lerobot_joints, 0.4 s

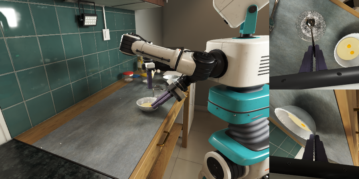R joints 95 -18 -112 98 31 -35 49, 290 332 50, 18 79 -59, -91 -9 -40, 5. L joints 116 47 -118 94 108 -80 122, 489 268 94, -1 -3 -100, -99 17 0, 8. Torso joints 392. Camera -477 681 456, 90 -28 -34, -32 -94 -6
{"right_j1.pos": 94.8, "right_j2.pos": -17.7, "right_j3.pos": -111.9, "right_j4.pos": 98.1, "right_j5.pos": 31.3, "right_j6.pos": -34.6, "right_j7.pos": 49.5, "right_grip.pos": 4, "left_j1.pos": 115.5, "left_j2.pos": 47.5, "left_j3.pos": -117.6, "left_j4.pos": 94.4, "left_j5.pos": 107.8, "left_j6.pos": -80.0, "left_j7.pos": 121.6, "left_grip.pos": 6, "t1.pos": 392.5}

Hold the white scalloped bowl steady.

{"right_j1.pos": 94.9, "right_j2.pos": -17.7, "right_j3.pos": -111.8, "right_j4.pos": 98.2, "right_j5.pos": 31.3, "right_j6.pos": -34.6, "right_j7.pos": 49.5, "right_grip.pos": 0, "left_j1.pos": 112.8, "left_j2.pos": 56.4, "left_j3.pos": -114.6, "left_j4.pos": 87.9, "left_j5.pos": 118.6, "left_j6.pos": -80.1, "left_j7.pos": 106.6, "left_grip.pos": 0, "t1.pos": 391.8}
